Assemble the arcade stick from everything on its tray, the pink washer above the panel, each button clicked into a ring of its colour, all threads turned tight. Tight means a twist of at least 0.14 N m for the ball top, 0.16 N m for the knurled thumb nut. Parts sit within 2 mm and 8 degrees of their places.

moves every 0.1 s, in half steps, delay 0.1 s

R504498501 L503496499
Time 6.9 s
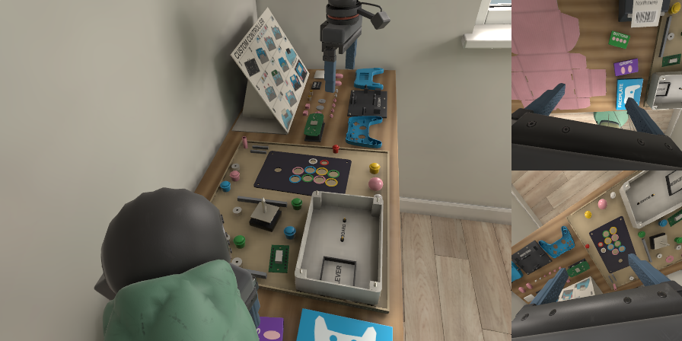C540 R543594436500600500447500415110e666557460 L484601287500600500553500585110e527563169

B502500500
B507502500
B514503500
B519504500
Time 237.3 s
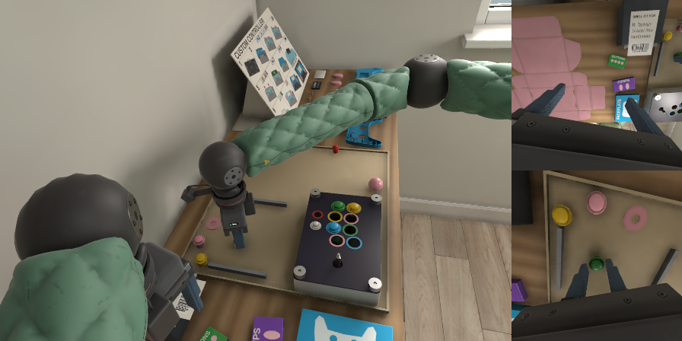C540 R478653372500600500486500599032e591596430 L465601293500600500553500585110e508564176

hold
hold
hold
hold
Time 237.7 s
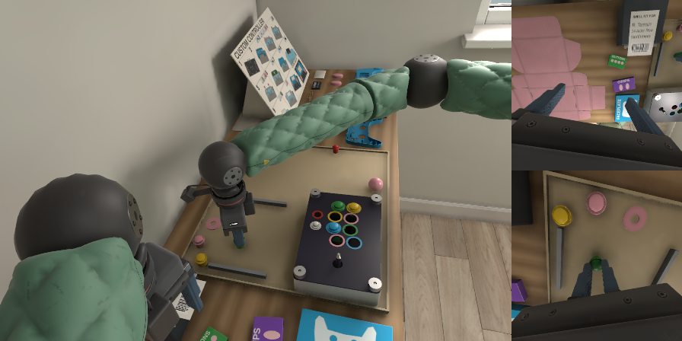C540 R478652373500600500486500599018e591596430 L465601293500600500553500585110e508564176

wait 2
R506486499
R513476499
R530468499
R547464498
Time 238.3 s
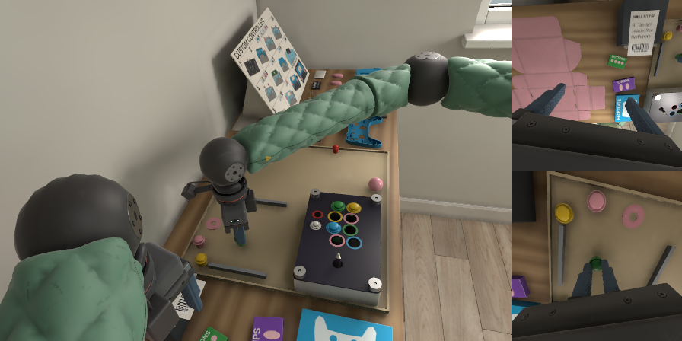C540 R479650372500600500486500599018e592595431 L465601293500600500553500585110e508564176

R563460497e527488528
R577460494e534484535
R581464495e535492534
R584468494e536502532
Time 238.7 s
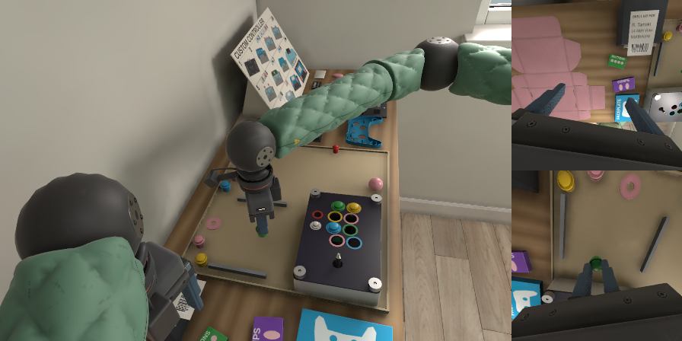C540 R494642371499600501486499599018e599591439 L465602293500600500553500585110e508565176

R585468492e540494534
R587478494
R585478495
R588480495
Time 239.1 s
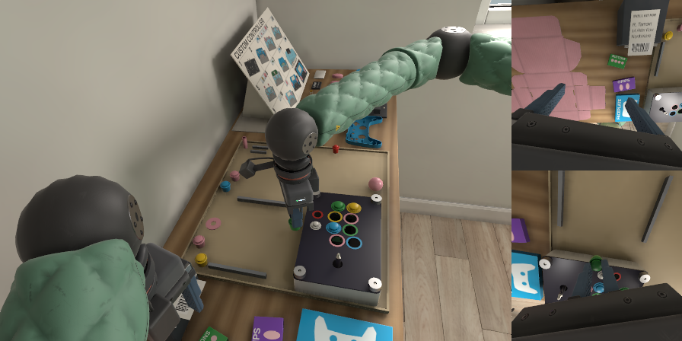C540 R512636370500600501486499599018e609589448 L465601293500600500553500585110e509566176

R589490493
R585492492
R577498494
R563504497
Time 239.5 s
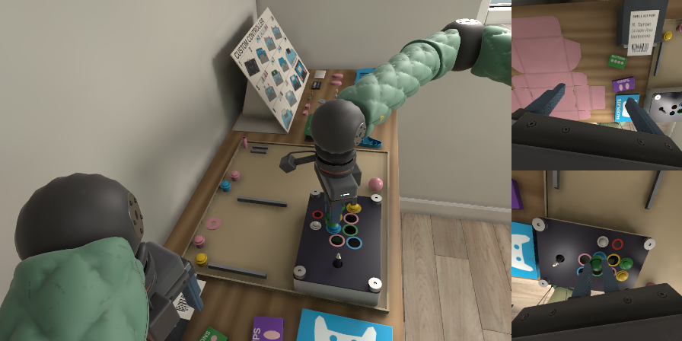C540 R530634368500600500486499599018e620589455 L465601293500600500553500585110e508565176

R540510498
R520510499
R510508500
R506504499
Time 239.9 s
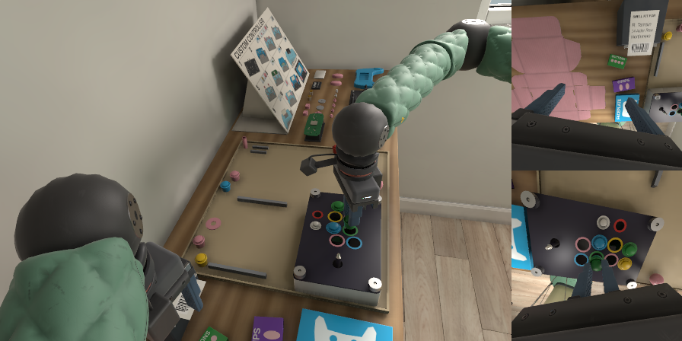C540 R538637368500600500486500599018e625590458 L465601293500600500553500585110e508565176

hold
hold
hold
R502502501
R502508501
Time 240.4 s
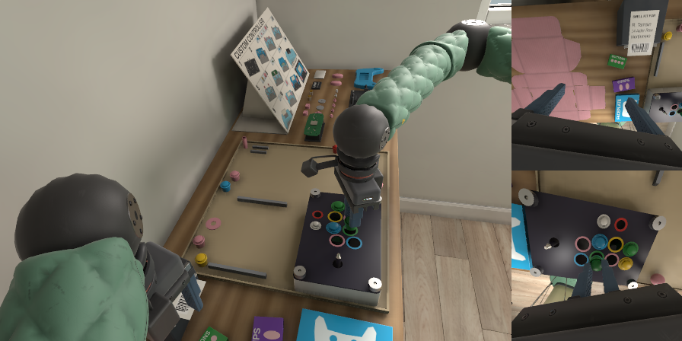C540 R538637368500600500486500599018e625591458 L465601293500600500553500585110e508565176

R502510501
R504508501
R504506501
R503504499
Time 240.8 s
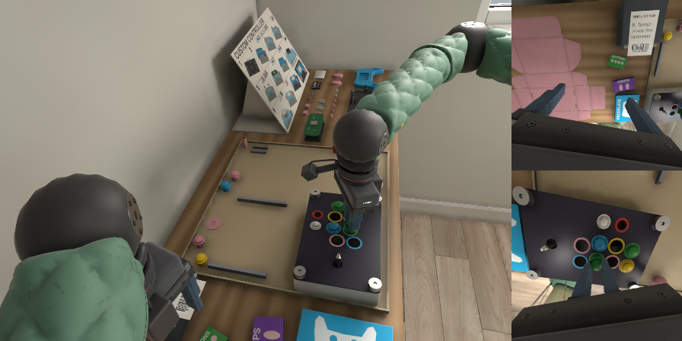C540 R538640368500600500486500599018e625592458 L465601293500600500553500585110e508565176

R502504501
R502506501
R503504499
R503500499
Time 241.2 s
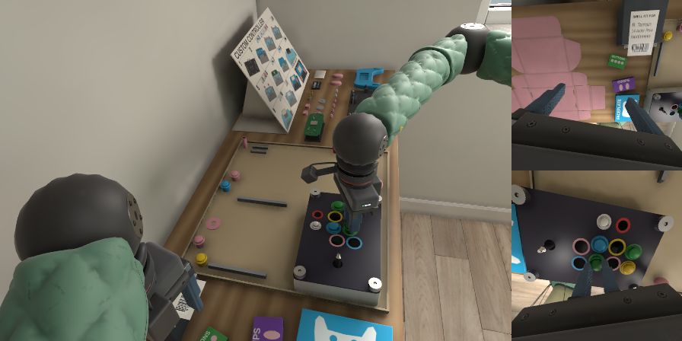C540 R538642368500600500486500599018e625593458 L465601293500600500553500585110e508565176

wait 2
R503506499
R503512499
R502516501
R502516501
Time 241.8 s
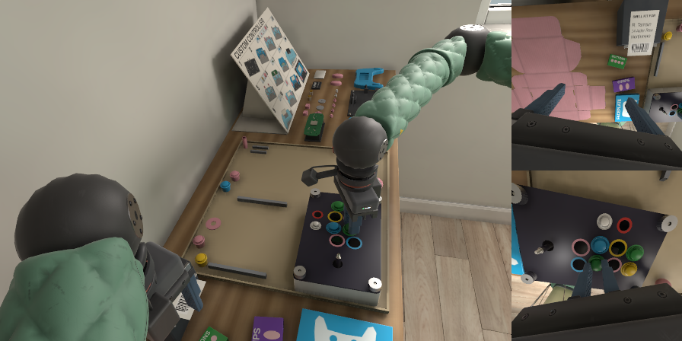C540 R538643368500600500486500599018e625594458 L465601293500600500553500585110e508565176

R503518499
R503524499
R503524499
R503526499
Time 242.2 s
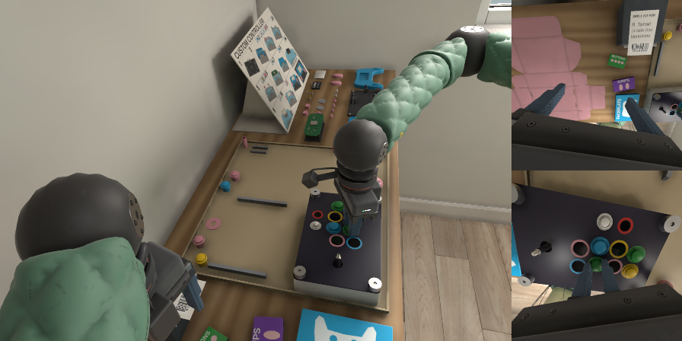C540 R538644368500600501486499599018e625595458 L465601293500600500553500585110e508565176

R503518499
R503508499
R503500499
R503494499
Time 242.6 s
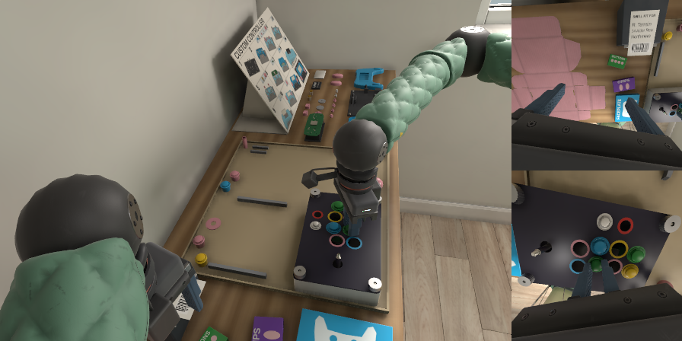C540 R538645368500600500486500599018e625595458 L465602293500600500553500585110e508566176

R503492499
hold
hold
hold
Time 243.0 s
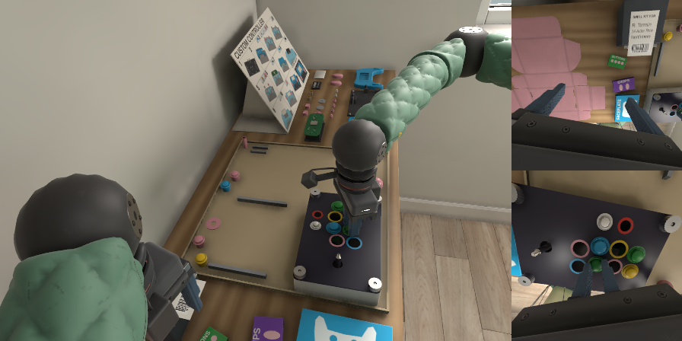C540 R538644368501600500486500599018e625595458 L465601293500600500553500585110e508565176

hold
R503492499499500502510
R503492499499500502507
hold
hold
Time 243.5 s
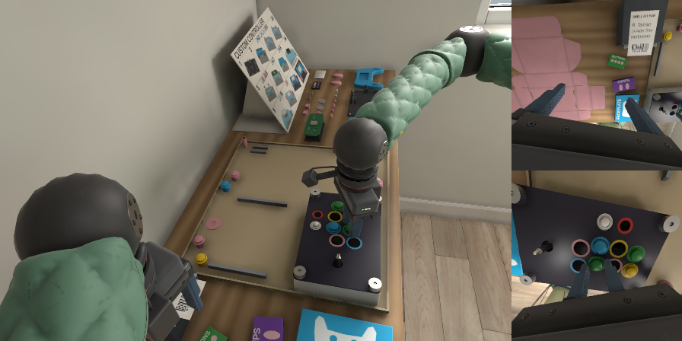C540 R538644368500600500486500599025e626595458 L465601293500600500553500585110e509565176

R502494501
R502484504
R504476515500496500500
R505474535500492500500
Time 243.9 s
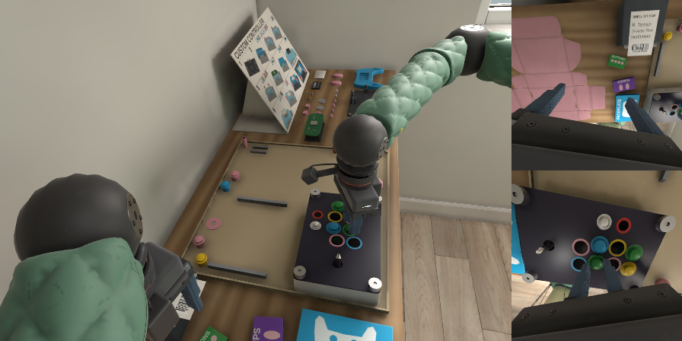C540 R538642368500600500486500599025e626594458 L465601293500600500553500585110e508565176

R507478561500490500500
R510486582500486500500
R511492597500482500500
R510492606500480500500e560494526
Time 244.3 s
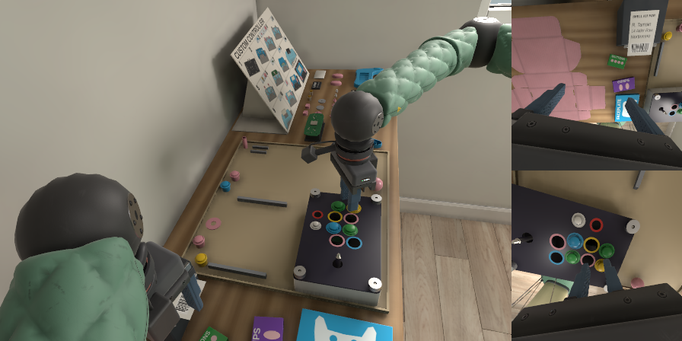C540 R539638383500600500476500597025e634592463 L465601293500600500553500585110e508565176

R509494608500480500500
R509496610500480500500
R512500607502480501500
R512502610502480501500
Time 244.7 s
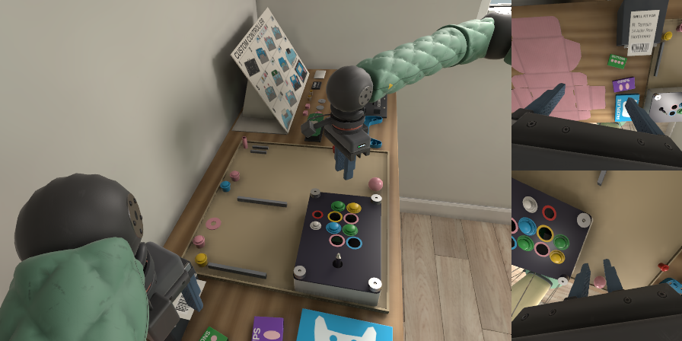C540 R541638407500600500462500592025e649591469 L465601293500600500553500585110e509566176

R510508606500480500500
R510512606500480500500e539504510
R510514603500482500500e532504507
R510514596502484501500e525506505
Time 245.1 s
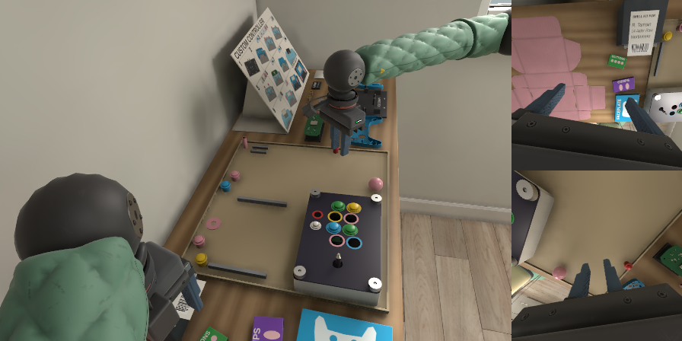C540 R543640431500600500448500585025e661591472 L465601293500600500553500585110e509565176

R510518584502484501500e519510504
R508516563500488500500e509512501
R505516542500492500500e498512499
R503516521e494512498
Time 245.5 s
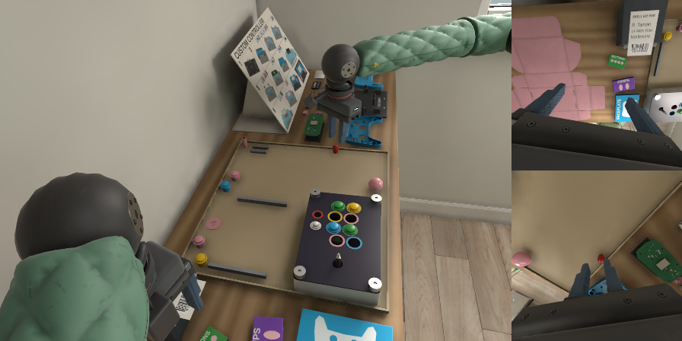C540 R544644448500600499439501579025e668592473 L465601293500600500553500585110e509565176

R502512508e489510498
R502506501502500501500e489508498
R503500499e489506498
R503498499e485504497
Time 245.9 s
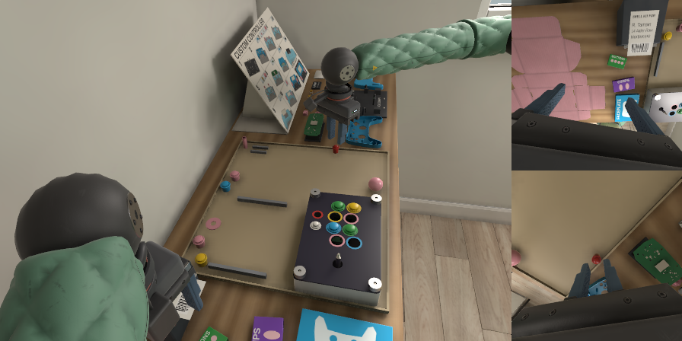C540 R544647449500600500438500579025e669593474 L465601293500600500553500585110e509565176

hold
hold
hold
R503506499
R501514498
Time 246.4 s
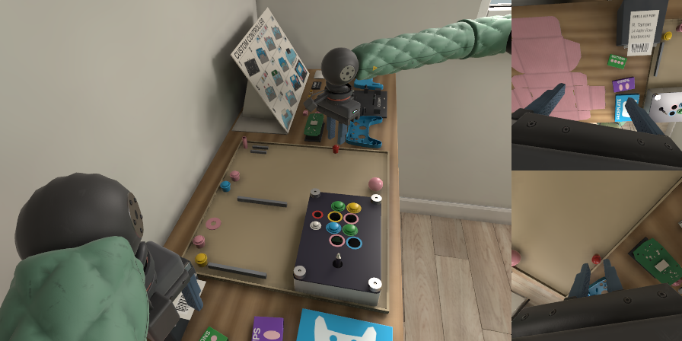C540 R544647449500600500438500579025e669593474 L465601293500600500553500585110e509565176

R501518498
R503518499
R503512499
R502506501
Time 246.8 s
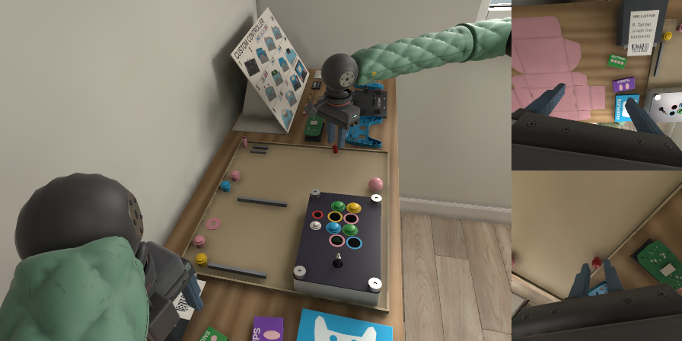C540 R544651449500600500438500579025e669595473 L465601293500600500553500585110e509565176

R502502501
hold
R503498499500500500475
hold
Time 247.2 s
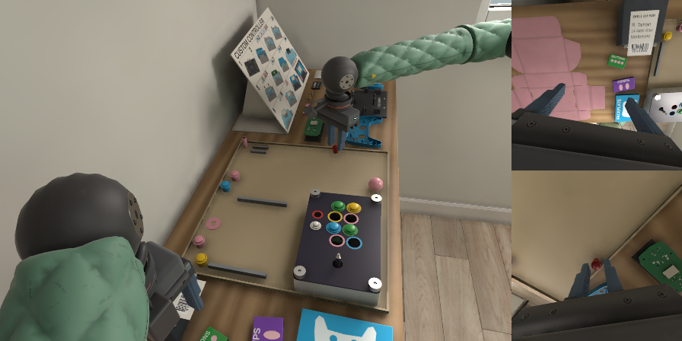C540 R544652449500600500438500579025e669595473 L465601293500600500553500585110e509565176

hold
hold
hold
hold
R501488498
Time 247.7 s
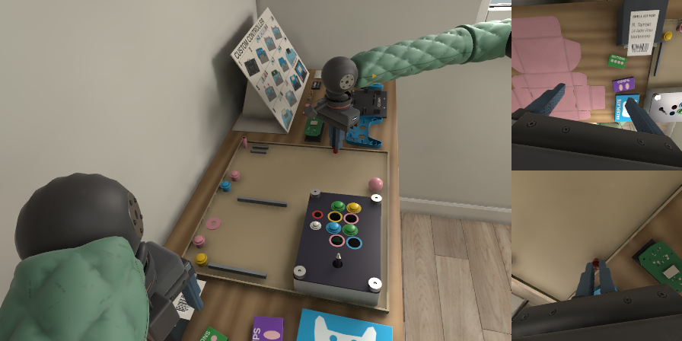C540 R544652449500600500438500579010e669595473 L465601293500600500553500585110e509565176

R498478492
R494470474
R488466453
R482464434
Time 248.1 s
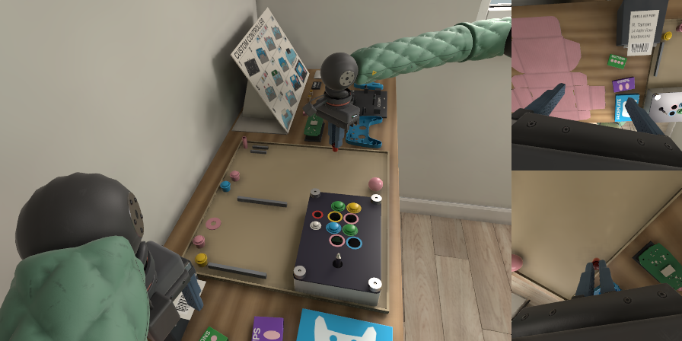C540 R543648446500600500438500579010e668594473 L465601293500600500553500585110e509565176

R479464425
R476468421e441490487
R477470419e438488484
R476472418
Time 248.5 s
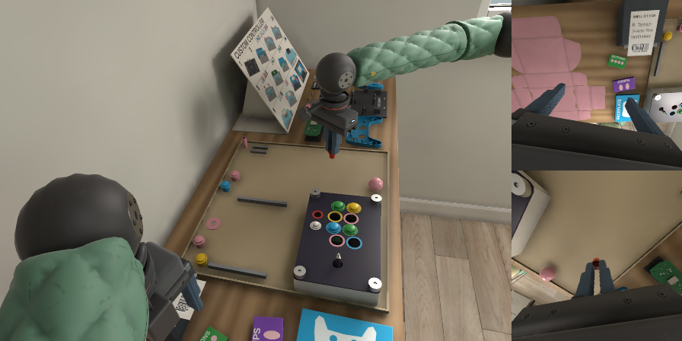C540 R538641429500600500438500579010e659592471 L465601293500600500553500585110e509565176

R477476417
R477478417
R476480418
R476484418
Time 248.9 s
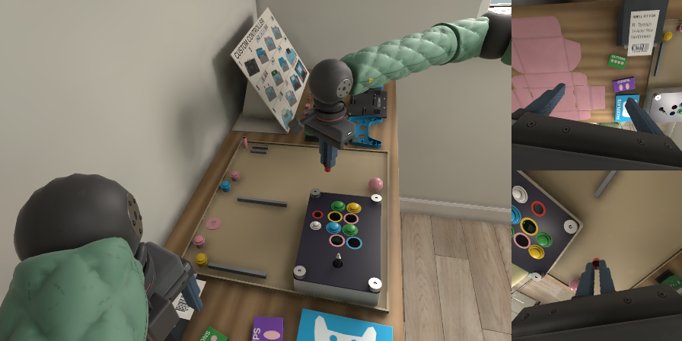C540 R532636410500600500438500579010e646590468 L465601293500600500553500585110e509566176

R475486415
R475490415
R477494419e435502468
R481500429e441500469
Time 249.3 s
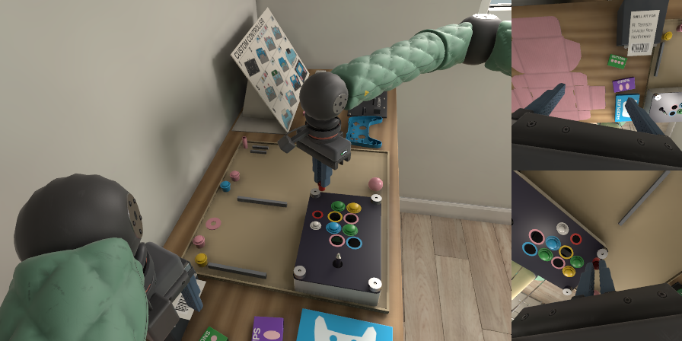C540 R526634392500600500438500579010e633589462 L465601293500600500553500585110e509566176

R484504441 Le494504513
R491510463
R496506481
R503512492
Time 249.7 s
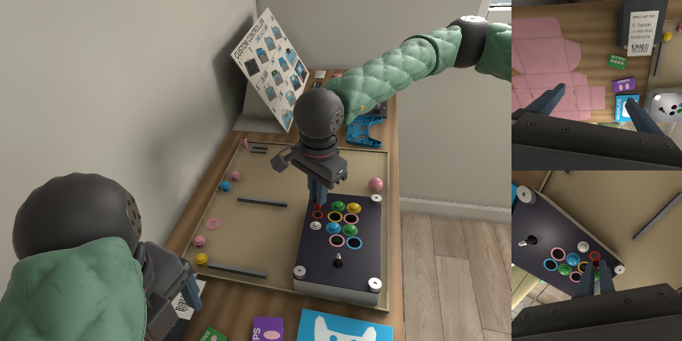C540 R522636381500600500438500579010e623588457 L465601293500600500553500585110e509565176

hold
R502500501
hold
hold
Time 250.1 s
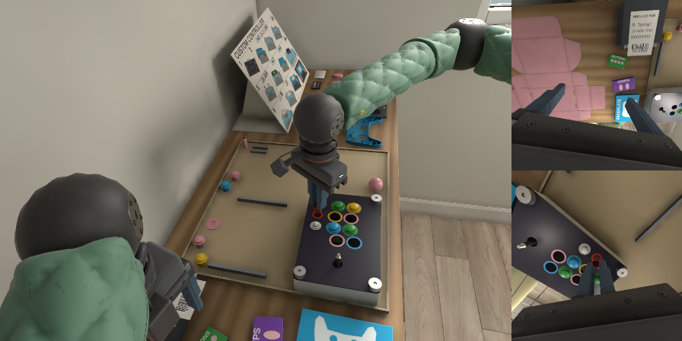C540 R522637380500600500438500579010e623589457 L465601293500600500553500585110e509565176

hold
R503502499
R504506501
R503508502
R502506501
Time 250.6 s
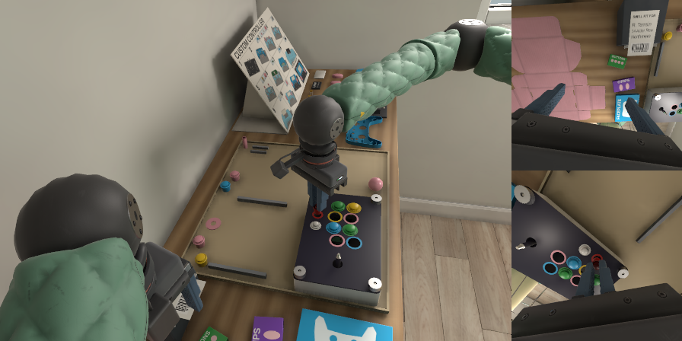C540 R522638380500600500438500579010e623590457 L465601293500600500553500585110e509565176

R503506499
R503506499
R502504501
R502504501
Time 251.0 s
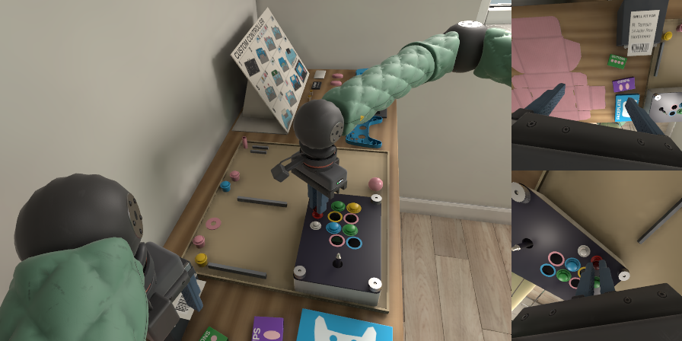C540 R522641380500600500438500579010e623591457 L465601293500600500553500585110e509565176

R503504499
hold
hold
hold
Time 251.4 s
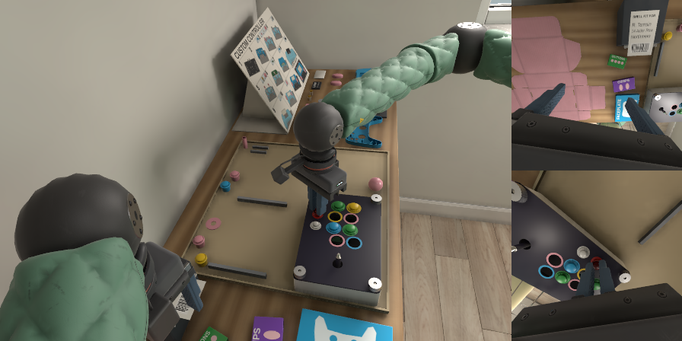C540 R522642380500600500438500579010e623591457 L465601293500600500553500585110e509565176

R503504499
R503512499
R502516501
R502516501
R503518499
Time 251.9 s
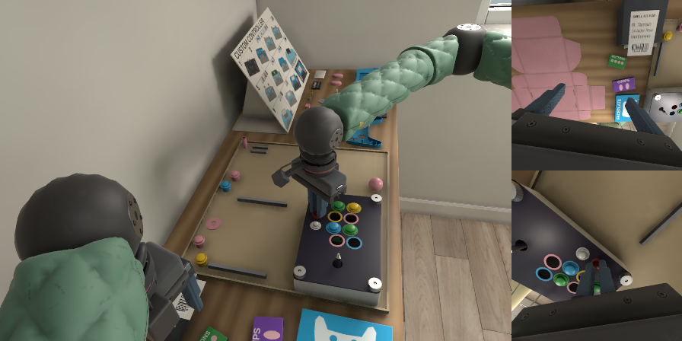C540 R522644380500600500438500579010e623593457 L465601293500600500553500585110e509565176

R503524499
R502524501
R503524499
R503518499
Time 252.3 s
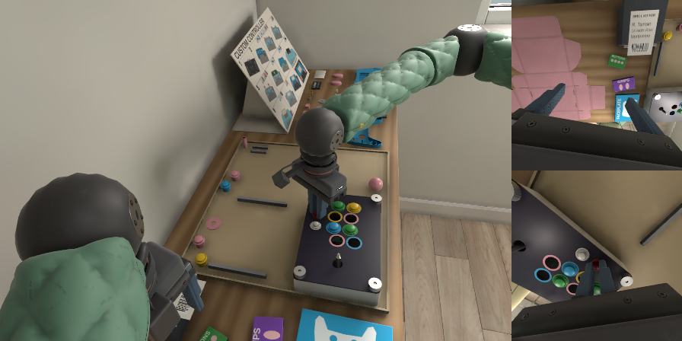C540 R522644380499600500438499579011e623593457 L465601293500600500553500585110e508565176

R503508499
R503500499
R503494499
R503492499
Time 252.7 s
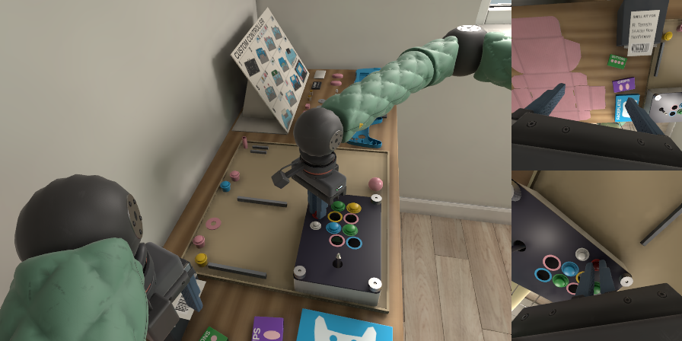C540 R522644380500600500438500579011e623593457 L465602293501600500553500585110e508566176

R503490499
hold
hold
R503492499500500500510
R503492499500500500507
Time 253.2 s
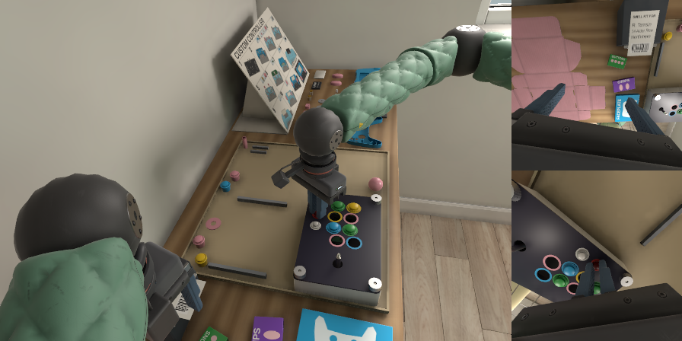C540 R522644380500600500438500579011e623593457 L465601293500600500552500585110e509565176

hold
hold
R503498502
R502488501
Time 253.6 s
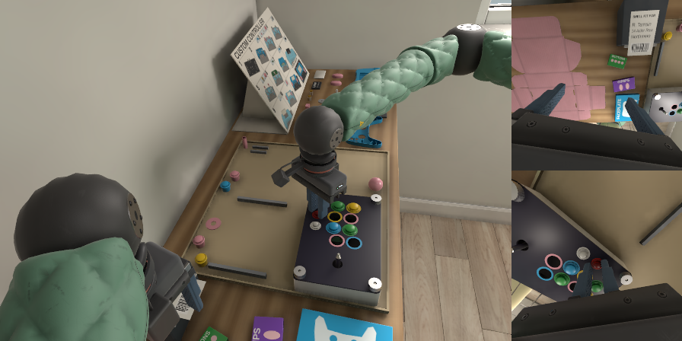C540 R522643380500600500438500579018e623593457 L465601293500600500553500585110e509565176

R497478501500500500514
R480474494500498500500
R456476487500496500500
R431482480500494500500
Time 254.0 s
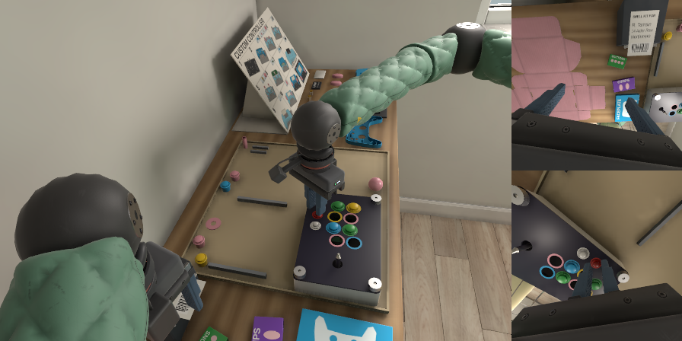C540 R520640380500600500438500578022e621591456 L465601293500600500552500585110e509565176

R415488476499494502500
R405492472499492502500
R404494474502492501500
R404496474502492501500
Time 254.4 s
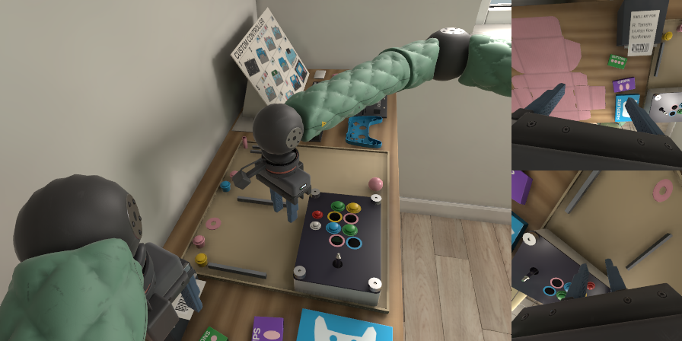C540 R502638374500600500434501575032e606590446 L465601293501600500553500585110e509565176

R403500472499492502500
R404508471499492502500
R401514471501492503500
R407516473501494503500
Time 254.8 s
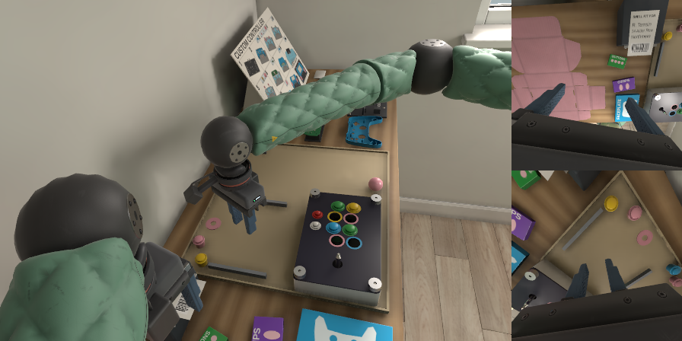C540 R480638368501600499430501571032e590589430 L465601293500600500553500585110e509565176

R416518477501494503500
R433520481502494501500
R453520487502496501500
R473518494501498503500
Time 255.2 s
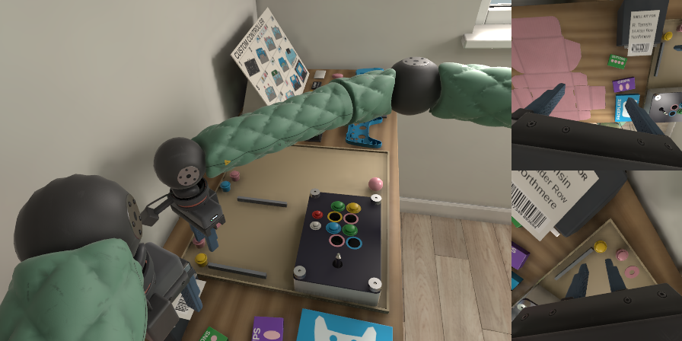C540 R461643363501600500426501568032e578590413 L465601293500600500553500585110e509565176

R489514498
R497508501
R502502501
hold
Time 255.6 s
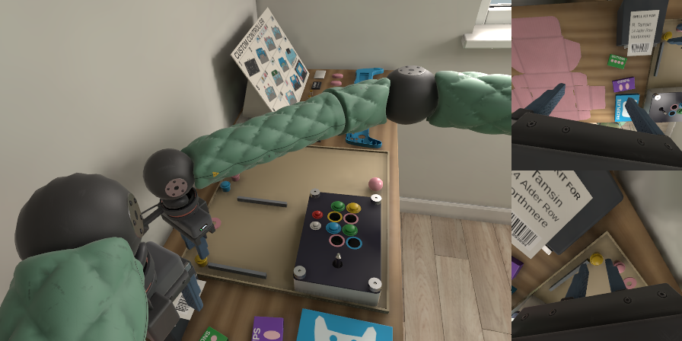C540 R456647362500600500426500567032e575591409 L465601293500600500553500585110e509565176

R503498499
hold
hold
hold
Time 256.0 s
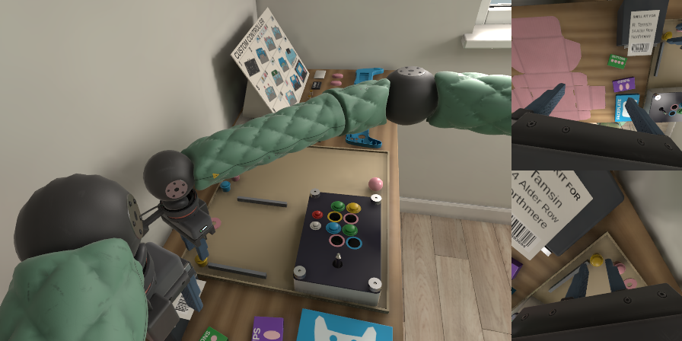C540 R456647362500600500426500567032e575592409 L465601293500600500552500585110e509565176

hold
R503496502
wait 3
R504504501
R506512502
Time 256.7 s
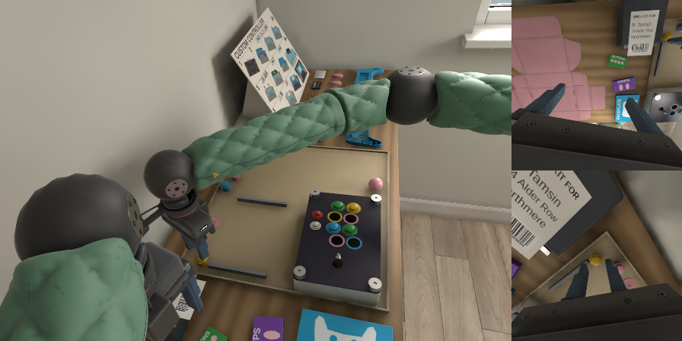C540 R456647362500600500426500567032e575592409 L465601293500600500553500585110e509565176

R506518502
R504516501
R504512501
R503506499
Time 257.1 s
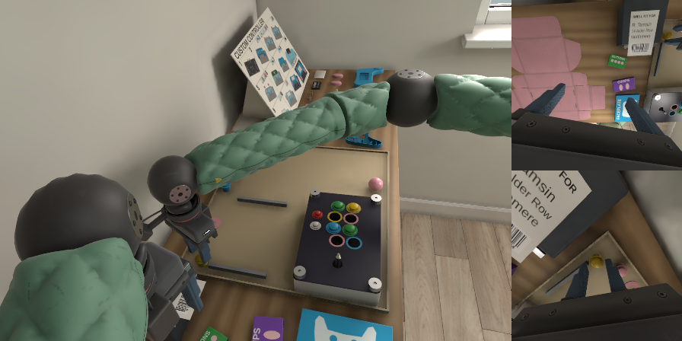C540 R457651362500600500426500567032e575594410 L465601293500600500553500585110e509565176

R503502499
hold
R503498502500500500468
hold
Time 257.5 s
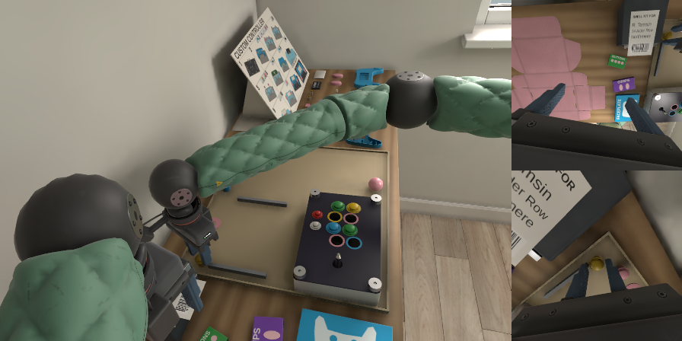C540 R457652362500600500426500567032e575594410 L465601293500600500553500585110e509565176

hold
R503496499
hold
hold
hold
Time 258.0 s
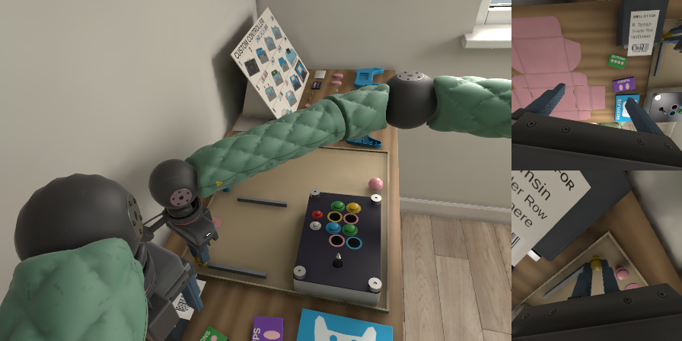C540 R457652362500600500426500567018e575594410 L465601293500600500553500585110e509565176

R504486501
R506474502
R517460504
R532456507
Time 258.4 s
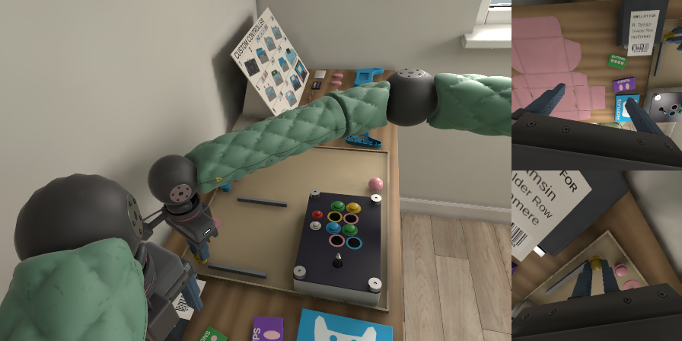C540 R458649362500600500426500567018e576593410 L465601293500600500553500585110e509565176

R560460512
R584470519
R596476522
R601478523
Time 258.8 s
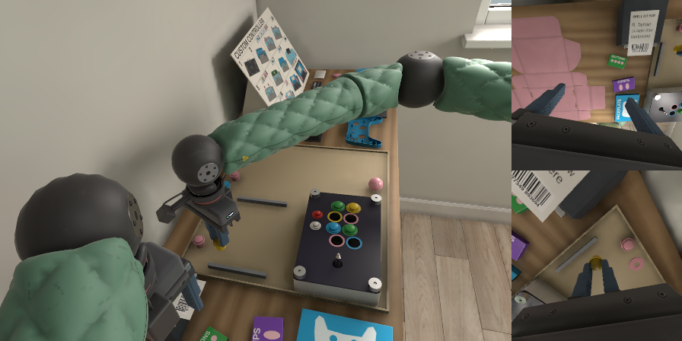C540 R471642366499600501426499567018e583590422 L465601293500600500553500585110e508565176

R602476521
R599476519
R600478520
R599482521
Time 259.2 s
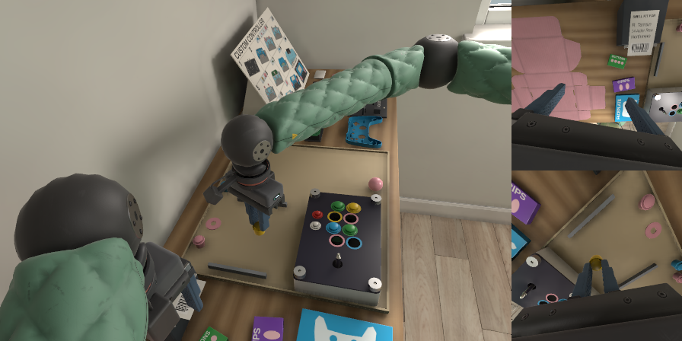C540 R493637370499600500426499567018e598589438 L465601293500600500553500585110e509565176

R602484524
R604486522
R602490521
R593496520
